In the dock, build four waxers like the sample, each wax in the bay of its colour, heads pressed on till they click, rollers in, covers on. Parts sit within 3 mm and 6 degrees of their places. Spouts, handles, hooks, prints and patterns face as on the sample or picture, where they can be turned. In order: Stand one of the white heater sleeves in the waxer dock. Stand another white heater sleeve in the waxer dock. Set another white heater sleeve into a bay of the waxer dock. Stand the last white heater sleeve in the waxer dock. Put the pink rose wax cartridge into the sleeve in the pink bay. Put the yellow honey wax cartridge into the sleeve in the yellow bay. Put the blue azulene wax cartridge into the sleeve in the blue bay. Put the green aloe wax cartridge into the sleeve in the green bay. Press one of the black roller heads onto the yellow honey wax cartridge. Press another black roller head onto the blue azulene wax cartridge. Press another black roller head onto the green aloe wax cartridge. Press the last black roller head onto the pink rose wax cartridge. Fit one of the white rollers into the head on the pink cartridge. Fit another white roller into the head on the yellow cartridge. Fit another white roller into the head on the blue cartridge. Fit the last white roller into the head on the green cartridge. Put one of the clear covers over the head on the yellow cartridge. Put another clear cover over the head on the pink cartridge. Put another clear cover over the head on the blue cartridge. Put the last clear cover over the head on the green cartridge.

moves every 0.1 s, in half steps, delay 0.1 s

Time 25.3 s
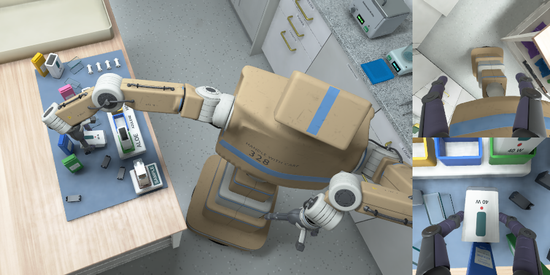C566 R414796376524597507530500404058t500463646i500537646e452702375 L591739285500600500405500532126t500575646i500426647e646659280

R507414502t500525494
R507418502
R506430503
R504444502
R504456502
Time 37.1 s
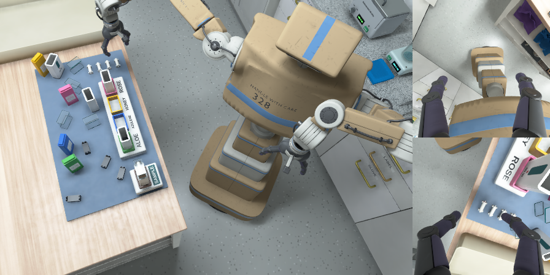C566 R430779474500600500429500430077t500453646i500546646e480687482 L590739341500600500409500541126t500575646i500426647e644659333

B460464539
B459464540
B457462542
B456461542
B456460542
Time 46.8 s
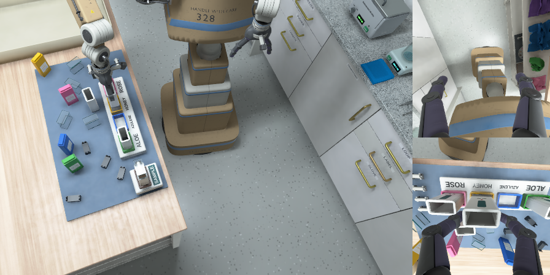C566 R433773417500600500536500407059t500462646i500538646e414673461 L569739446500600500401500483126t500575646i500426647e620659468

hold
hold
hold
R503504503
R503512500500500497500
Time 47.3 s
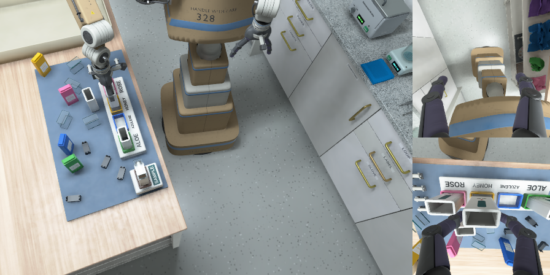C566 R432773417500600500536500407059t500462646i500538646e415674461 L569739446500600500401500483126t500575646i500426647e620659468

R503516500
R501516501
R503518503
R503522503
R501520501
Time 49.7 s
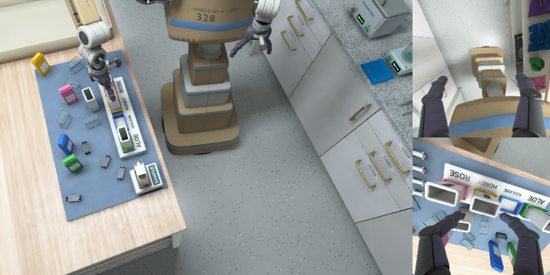C566 R428774417501600501567500425067t500458646i500542646e414674462 L569739446500600500401500483126t500575646i500426647e620659468

R466498507499440501500i500495500
R466500507500440500500t500505500i500495500
R467500506500442500500t500505500i500496500
R466502507499442501500t500502500
R466502507499440501500t500508499i500487498
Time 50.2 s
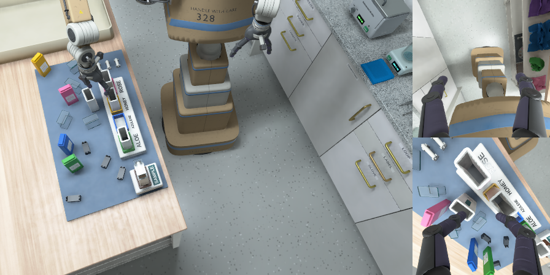C566 R419775419501600500595499470053t500465646i500534647e412674466 L569739446500600500401500483126t500575646i500426647e620659468

R469504507499440501500t500503500i500496500
R469506507500440503500t500509499i500488498
R467508506499440501500t500498501i500505501
R470514506500440500500
R476518506500444500500e505502487
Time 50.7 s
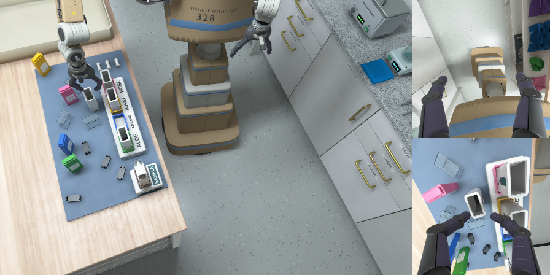C566 R410777420501600500597499523044t500469646i500529646e412674466 L569739446500600500401500483126t500575646i500426647e620659468

R486516505499454501500
R494510503499468501500
R500508503
R501506504500496500500
hold
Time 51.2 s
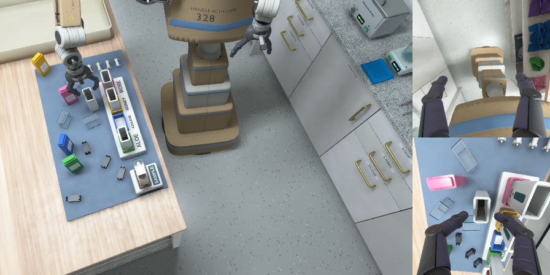C566 R408781420500600500589500546049t500467646i500533647e412675464 L569739446500600500401500483126t500575646i500426647e620659468

hold
hold
R503506503
R501518501t500501500i500499500
R501530501t500505499i500493499
R501534501499500501500t500505500i500495500
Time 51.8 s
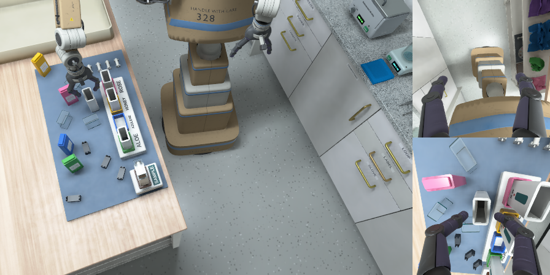C566 R408785420500600500589500546048t500467646i500532647e411677463 L569739446500600500401500483126t500575646i500426647e620659468

R503528503t500505500i500495500
R501516504t500504500i500496500
R501504501t500505500i500495500
Rt500505500
Rt500501500i500499500
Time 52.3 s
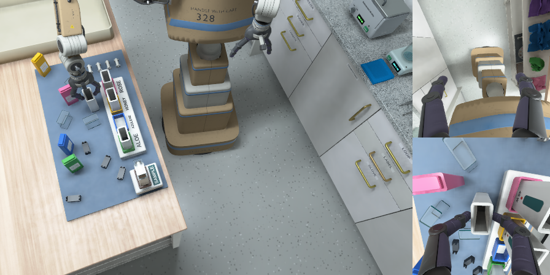C566 R408790420500600500589500546034t500475646i500525647e410680461 L569739446500600500401500483126t500575646i500426647e620659468

Rt500506498i500490497
Rt500511496i500482494
R501488504t500515495i500477492
R503474503500502500500
R503458500t500516495i500478492
R506446497500502500500
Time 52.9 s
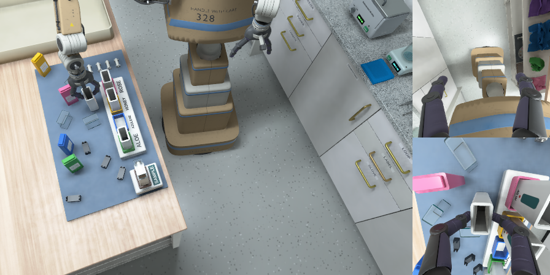C566 R408786420500600500589500545031t500476646i500524646e411678463 L568739446500600500401500483126t500575646i500426647e620659468

R507444493500502500500i500478492
R510448488500504500500
R515454481
R519460474500502500500
R521468470
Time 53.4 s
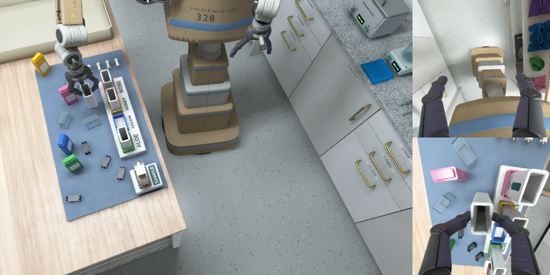C566 R411774415500600500590500543031t500476646i500524646e415671463 L569739446500600500401500483126t500575646i500426647e620659468

R524476464500502500500
R527484458500504500500
R530490453
R534494452500502500500
R538498453500504500500
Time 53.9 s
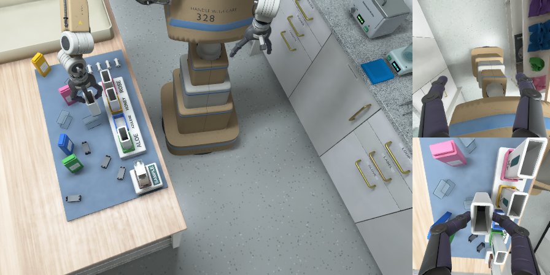C566 R417771403500600500591500541031t500476646i500524646e422671453 L569739446500600500401500483126t500575646i500426647e620659468

R541500459
R543498467497502500500e519516468
R546498476497502500500e511518476
R549498485499504499500e508516479
R553498495e510510482
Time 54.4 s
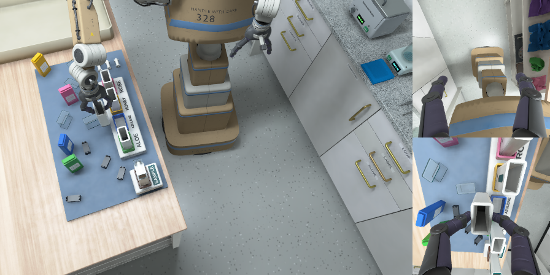C566 R429772394500600500592500538031t500476646i500524646e427674445 L569739446500600500401500483126t500575646i500426647e620659468

R554498502500502500500e509508486
R552496509500502500500e505508490
R544496511499502499500e504504493
R531496512499502499500e504502496
R520496509e506502495
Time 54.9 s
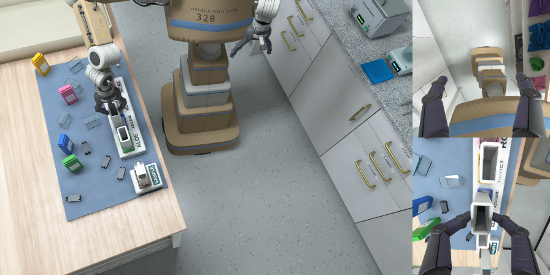C566 R440772395500600500593500537031t500476646i500524646e427675444 L569739446500600500401500483126t500575646i500426647e620659468

R510498507e504504493
R504500504e504504493
Re504504493
R501498501
hold
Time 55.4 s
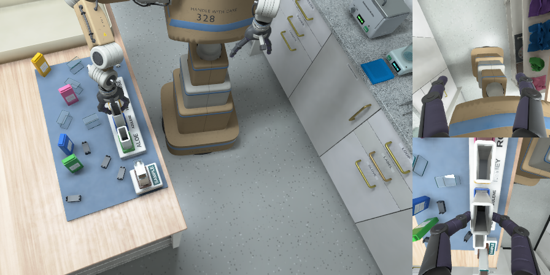C566 R441773395500600500593500536031t500476646i500524646e427675444 L569739446500600500401500483126t500575646i500426647e620659468

hold
R501504504501500501500
R501512504500500503500
R501516504
R501516504
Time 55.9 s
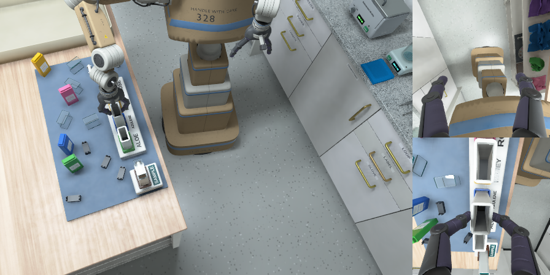C566 R441776395499600500593501537031t500476646i500524646e428677443 L569739446500600500401500483126t500575646i500426647e620659468

R501520504
R501522504
R501522501
R503518503
R503510503
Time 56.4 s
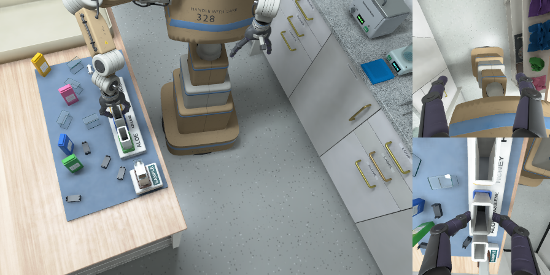C566 R441782396499600500593501536031t500476646i500524646e428680441 L569739446500600500401500483126t500575646i500426647e620659468

R501504504
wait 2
Rt500512496i500483495
R501496501t500504499i500494499
Rt500499500i500501500
Rt500497500i500503500
Rt500495500i500505500
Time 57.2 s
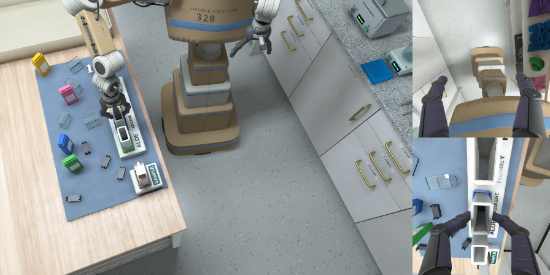C566 R441783396499600500593501536034t500475646i500525646e427680440 L569739446500600500401500483126t500575646i500426647e620659468

R501494504t500494500i500506500
R501484504i500504500
R500472503500502500500t500498500
R498460504500506500500
R494456505500512500500
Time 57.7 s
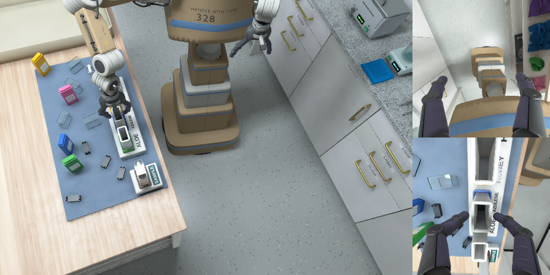C566 R441779396499600500593501535046t500469646i500531646e427678442 L569739446500600500401500483126t500575646i500426647e620659468

R478466515500520500500
R457480524500530500500t500505500i500495500
R435492536500544500500
R419500543500554500500t500501500i500498500
R414502545500556500500t500506499i500491498
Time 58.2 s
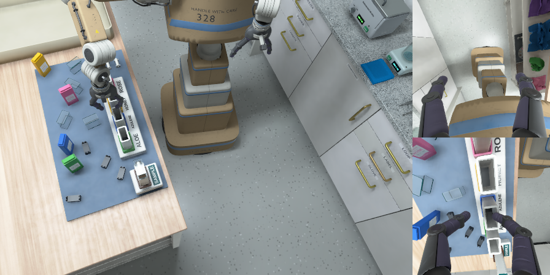C566 R430774401500600500600500508038t500473646i500527646e418678452 L569739446500600500401500483126t500575646i500426647e620659468

R412502547501558501500t500503499i500496499
R409502547501560501500t500508498i500490498
R409502547500560503500t500498500i500503501
R412502547500558503500t500497501
R415502547501556501500e475520537
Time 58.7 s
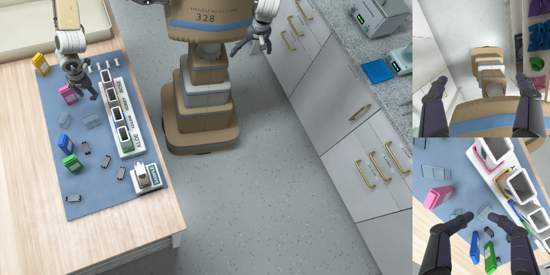C566 R407776413500600500590500457028t500477645i500521645e405686466 L569739446500600500401500483126t500575646i500426647e620659468

R421502544500552500500t500498501e482512531
R429500539500546503500
R442498532500538503500
R455498525501530501500e500496506
R470498517501520501500e503492500
